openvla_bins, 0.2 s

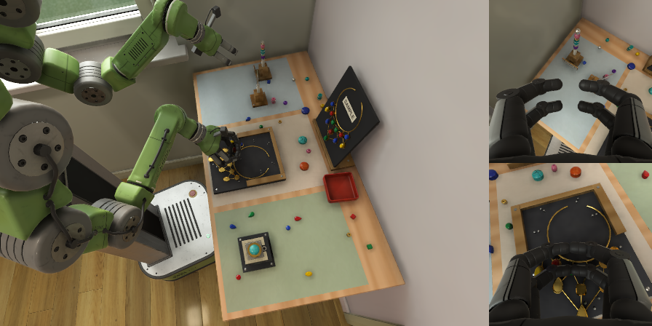R -27 -30 882, 71 37 60, -10 90 -43, 0, tips 18 -7 131, 18 5 131, -18 7 128, -18 -5 128. L -60 -363 864, 49 -1 87, 69 62 -38, 22, tips 18 19 130, 18 -19 131, -18 -19 131, -18 19 131. Base. Camera 804, -8 -45 -89

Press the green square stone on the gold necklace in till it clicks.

128 127 125 128 128 128 1 128 128 128 128 128 128 128 128 128 128 128 128 128 128 128 128 128 128 44 128 128 128 128 128 128 128 128 128 128 128 128 128 128 128
